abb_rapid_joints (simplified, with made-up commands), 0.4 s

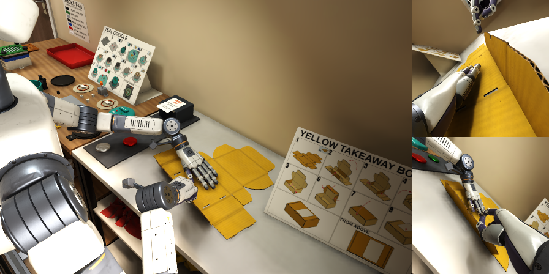R joints 14 38 -46 138 11 -71 36, 412 -74 865, 21 11 -97, 85 46 24, 0, tips 33 78 95, 29 110 121, 5 40 64, -10 38 59, -22 38 54. L joints 40 29 -52 75 95 -57 -69, 553 61 761, 4 -28 -96, -10 96 -28, 30, tips 56 -104 74, 27 -144 96, 5 -154 102, -18 -145 98, -40 -123 85. Torso joints 683. Base. Camera 72 -609 1575, 50 64 -59, 81 -58 6
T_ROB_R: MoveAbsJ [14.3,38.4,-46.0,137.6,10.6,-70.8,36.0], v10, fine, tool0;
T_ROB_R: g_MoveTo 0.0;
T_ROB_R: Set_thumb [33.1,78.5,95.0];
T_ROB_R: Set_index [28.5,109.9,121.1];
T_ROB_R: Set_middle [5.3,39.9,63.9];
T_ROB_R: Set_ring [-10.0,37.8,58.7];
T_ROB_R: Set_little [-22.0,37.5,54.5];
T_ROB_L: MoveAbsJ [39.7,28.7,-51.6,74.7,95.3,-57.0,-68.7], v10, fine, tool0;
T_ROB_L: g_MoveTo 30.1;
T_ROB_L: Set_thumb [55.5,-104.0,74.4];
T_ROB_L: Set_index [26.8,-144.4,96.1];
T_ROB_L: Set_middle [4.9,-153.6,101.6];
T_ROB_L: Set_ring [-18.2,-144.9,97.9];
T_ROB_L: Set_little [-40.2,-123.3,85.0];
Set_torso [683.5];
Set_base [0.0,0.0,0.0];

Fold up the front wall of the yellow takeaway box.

T_ROB_R: MoveAbsJ [14.3,38.5,-45.9,137.4,10.7,-70.6,35.9], v10, fine, tool0;
T_ROB_R: Set_index [28.5,110.1,121.0];
T_ROB_R: Set_middle [5.3,39.9,63.8];
T_ROB_R: Set_ring [-10.2,37.0,59.0];
T_ROB_R: Set_little [-21.7,37.6,54.5];
T_ROB_L: MoveAbsJ [39.7,30.5,-54.4,77.8,94.0,-56.0,-66.1], v50, fine, tool0;
T_ROB_L: g_MoveTo 14.3;
T_ROB_L: Set_index [26.9,-143.1,96.5];
T_ROB_L: Set_middle [8.8,-139.4,115.2];
T_ROB_L: Set_ring [-17.2,-144.7,97.9];
T_ROB_L: Set_little [-39.9,-123.2,85.5];
Set_base [0.0,-0.1,0.0];
